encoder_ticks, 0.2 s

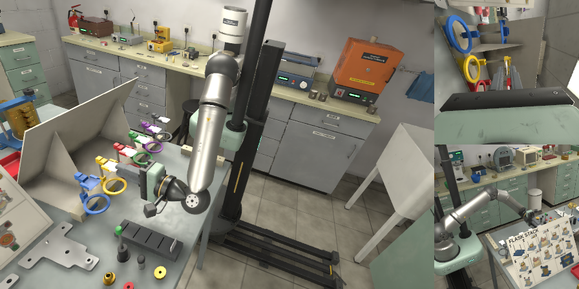R joints -100 66 1 74 -83 99 50, 149 611 134, 100 -1 2, -2 0 100, 14. Torso joints 568. Base. Camera -189 986 591, 18 -79 -58, -94 -32 14
910,2797,2059,2889,1102,3170,2620,14,568,0,0,2048

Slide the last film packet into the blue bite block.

911,2790,2112,2866,1124,3177,2600,14,568,0,0,2048
